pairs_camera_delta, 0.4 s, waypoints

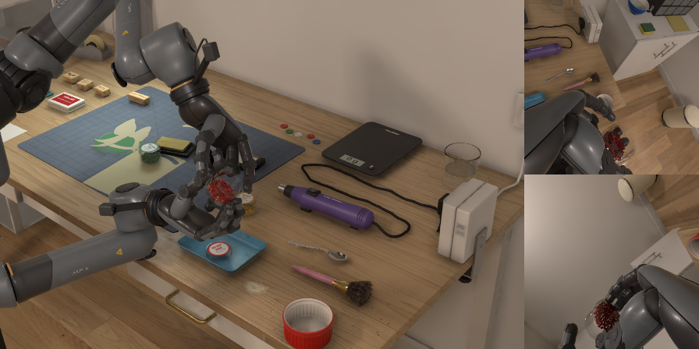R -66 31 1158, 57 -57 -59, 60 78 -17, 42, tips 14 16 124, 26 75 125, 6 73 125, -14 43 56. L -60 5 1153, 1 91 -42, -67 -31 -68, 48, tips 17 -3 123, 27 -90 125, 6 -44 75, -13 -40 67. Camera 1710, -3 -85 -53

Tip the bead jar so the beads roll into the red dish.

R: position x=+0 y=+0 z=+0 grip=-15 thumb thumb_x=+7 thumb_y=+49 thumb_z=-18 index index_x=-2 index_y=-26 index_z=-7 middle middle_x=+0 middle_y=-25 middle_z=-10 ring ring_x=+0 ring_y=+0 ring_z=+0 | L: position x=-1 y=+3 z=+1 rotation rx=-0.1 ry=+0.2 rz=+0.0 grip=-1 thumb thumb_x=+0 thumb_y=-2 thumb_z=+0 index index_x=+0 index_y=+2 index_z=+0 middle middle_x=+0 middle_y=+0 middle_z=+1 ring ring_x=+0 ring_y=+0 ring_z=+1
